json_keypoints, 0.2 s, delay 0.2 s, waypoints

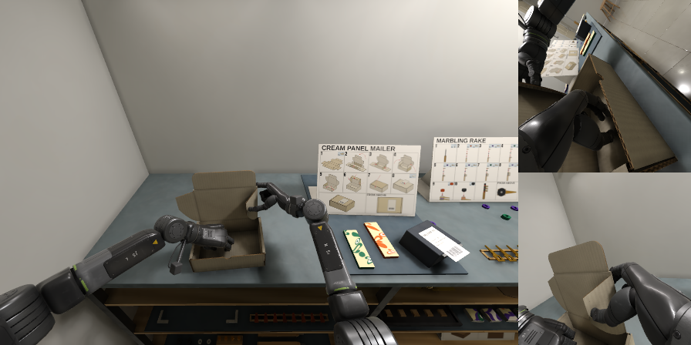R 587 29 178, 4 89 -45, 91 15 38, 47, tips 18 15 125, 24 76 125, 6 76 125, -10 41 66, -22 39 59. L 509 141 20, 35 -2 -94, -9 99 -5, 25, tips 15 -27 124, 24 -67 125, 6 -66 125, -10 -40 66, -22 -39 60. Base. Head 0 35. Camera 78 2 651, 82 0 -57, 0 -100 0
{"right": {"points": [581.5, -77.5, 232.5, 556.3, 24.3, 165.3, 617.1, 34.2, 190.5], "thumb": [18.0, 14.8, 125.0], "index": [23.7, 76.2, 125.4], "middle": [6.4, 76.4, 125.4], "ring": [-9.8, 40.8, 65.5], "little": [-21.6, 39.5, 59.4]}, "left": {"points": [466.1, 143.5, 131.8, 506.6, 163.8, 18.4, 510.5, 118.8, 20.8], "thumb": [15.3, -26.6, 124.4], "index": [23.5, -67.2, 125.1], "middle": [6.5, -66.4, 125.5], "ring": [-9.9, -40.1, 66.0], "little": [-21.5, -38.9, 59.8]}, "base": [0.0, 0.0, 0.000], "head": [0.001, 0.609]}

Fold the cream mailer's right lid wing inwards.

{"right": {"points": [585.4, -73.6, 230.4, 562.5, 28.7, 164.3, 618.9, 37.7, 187.5], "thumb": [15.7, 14.2, 124.0], "index": [23.8, 74.4, 125.5], "middle": [6.4, 67.2, 125.4], "ring": [-9.9, 40.8, 64.9], "little": [-21.5, 38.9, 59.6]}, "left": {"points": [465.7, 141.6, 122.8, 504.3, 168.0, 9.1, 509.1, 115.0, 10.9], "thumb": [14.8, -26.9, 124.3], "index": [26.8, -82.0, 127.5], "middle": [6.5, -65.6, 125.0], "ring": [-10.0, -41.2, 65.0], "little": [-21.6, -39.5, 58.7]}, "base": [0.1, -0.3, 0.000]}
